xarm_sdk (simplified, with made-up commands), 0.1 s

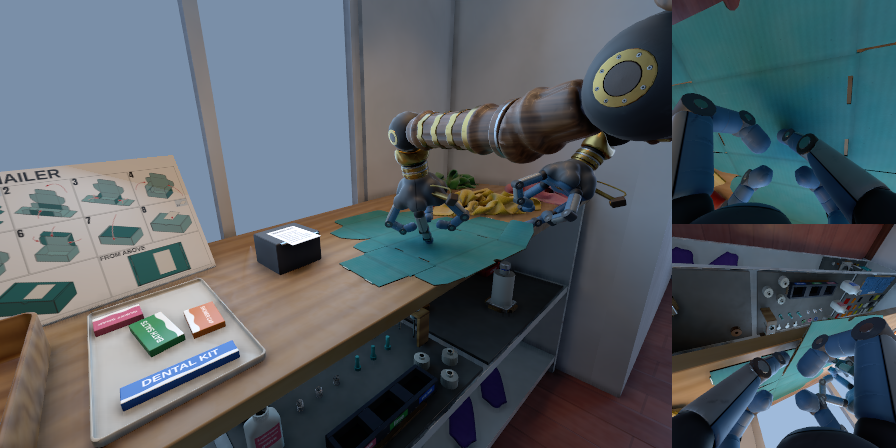R 493 -173 43, 35 51 -79, 44 65 61, 16, tips 0 -1 179, 34 0 132, 0 34 132, -34 0 132. L 624 42 20, 2 -30 -95, -58 78 -25, 14, tips 0 -1 178, 34 0 132, 0 -34 132, -34 0 132. Base. Camera 118 631 305, 81 -50 -30, -54 -84 -6
right.set_servo_cartesian([492.8, -173.2, 42.9, 142.1, 0.3, 145.7])
right.set_gripper_position(69)
right.move_thumb(0.0, -1.4, 179.2)
right.move_index(34.0, -0.1, 131.9)
right.move_middle(0.1, 34.1, 132.2)
right.move_ring(-34.2, 0.1, 132.0)
left.set_servo_cartesian([624.0, 41.9, 19.7, -165.2, -9.1, -145.7])
left.set_gripper_position(59)
left.move_thumb(0.0, -0.8, 177.7)
left.move_index(34.3, -0.3, 132.1)
left.move_middle(0.2, -34.0, 132.3)
left.move_ring(-34.2, -0.2, 131.8)
base.move(0.0, 0.0, 0.0)

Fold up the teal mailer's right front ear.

right.set_servo_cartesian([493.5, -157.5, 60.5, 141.9, 0.2, 145.8])
right.set_gripper_position(58)
right.move_thumb(0.0, 1.6, 178.2)
right.move_index(34.3, 0.1, 132.1)
right.move_middle(0.1, 33.9, 132.5)
right.move_ring(-33.5, 0.0, 132.7)
left.set_servo_cartesian([620.7, 42.1, 9.1, -165.9, -9.4, -145.6])
left.set_gripper_position(155)
left.move_thumb(0.0, 21.2, 187.7)
left.move_index(34.4, -0.3, 132.1)
left.move_middle(0.0, -34.1, 133.1)
left.move_ring(-34.5, -0.4, 131.7)
